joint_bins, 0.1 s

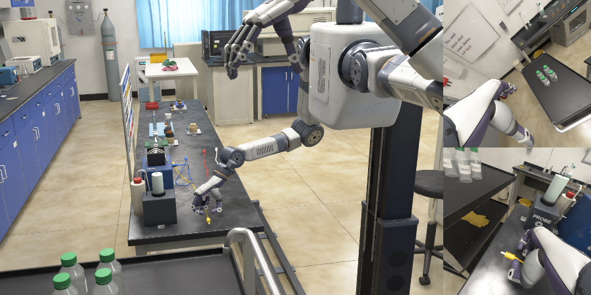R joints -8 23 -17 100 25 -44 23, 449 -169 19, 0 35 -93, 100 1 0, 12, tips 17 28 107, 18 66 108, 6 43 74, -10 40 66, -21 39 59. L joints -4 90 53 115 95 -101 25, 382 434 604, 0 0 -100, -100 0 0, 96, tips 15 12 123, 21 -106 124, 4 -106 125, -13 -107 122, -28 -104 102. Torso joints 906. Base. Camera 555 1208 725, -11 -94 -32, -99 13 -3

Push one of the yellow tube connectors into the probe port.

128 127 127 124 128 131 127 31 128 128 128 128 128 128 128 128 128 128 128 128 128 128 128 128 128 128 128 128 128 128 255 128 128 128 128 128 128 128 128 128 128 128 128 128 128 128 128 128 128 128
